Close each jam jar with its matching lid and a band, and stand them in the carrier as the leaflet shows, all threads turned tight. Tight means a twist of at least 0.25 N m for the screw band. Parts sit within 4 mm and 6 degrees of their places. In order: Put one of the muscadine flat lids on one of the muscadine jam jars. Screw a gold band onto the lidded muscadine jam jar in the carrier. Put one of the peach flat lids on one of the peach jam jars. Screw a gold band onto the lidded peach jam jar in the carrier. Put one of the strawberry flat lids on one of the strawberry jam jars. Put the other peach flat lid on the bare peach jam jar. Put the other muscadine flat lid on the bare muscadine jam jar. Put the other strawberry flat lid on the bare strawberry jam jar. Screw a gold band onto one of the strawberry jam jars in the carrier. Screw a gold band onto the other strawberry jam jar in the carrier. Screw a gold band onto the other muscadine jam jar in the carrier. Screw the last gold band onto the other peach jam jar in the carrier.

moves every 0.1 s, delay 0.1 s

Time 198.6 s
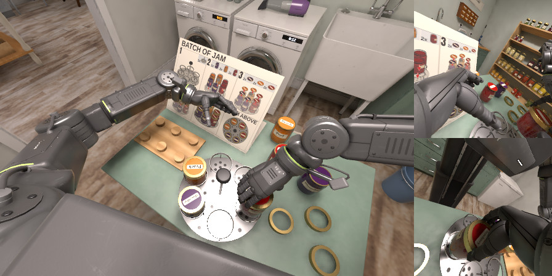C555 R531608279499600500411500454066t512498605i518575606m503577606r490574603l477574592e613540261 L511602337549535420415501448080t512511603i518415605m503411606r489409602l477412586e417584308

R499512495501500501500e500506501
R500513495501500501500e500505501
R500512496501500502500
R500509497501500502500
R500507498
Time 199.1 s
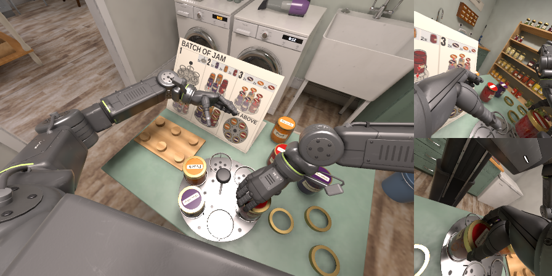C555 R531613278498600500411498454066t512498605i518575606m503577606r490574603l477574592e613542261 L511602337549535420415501448080t512511603i518415605m503411606r489409602l477412586e417584308

hold
hold
hold
hold
R499506499
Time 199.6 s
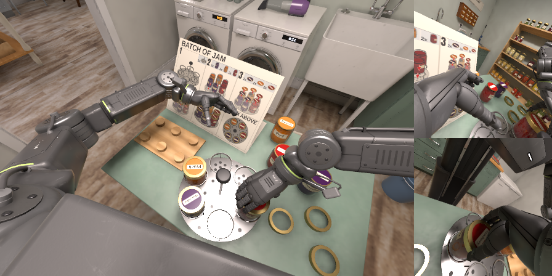C555 R531615277497600501411498454066t512498605i518575606m503577606r490574603l477574592e613544261 L511602337549535420415501448080t512511603i518415605m503411606r489409602l477412586e417584308

R499513499
R499519499
R499519499
R500516499
R500512499
